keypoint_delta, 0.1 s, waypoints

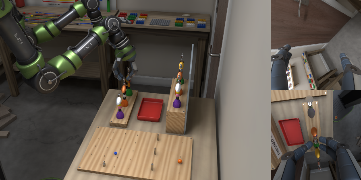R -55 669 1168, -7 100 1, -97 -7 23, 16, tips 0 -17 146, 12 16 147, -12 15 146. L -81 600 1487, 76 56 33, -52 83 -22, 126, tips 0 75 145, 12 -74 147, -12 -74 147. Base. Camera 826, -1 53 85, 100 1 0

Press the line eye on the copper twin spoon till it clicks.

R500505500505501499496501501t500500500i500500500m500500499 L501500500498500500499501500 B500501500
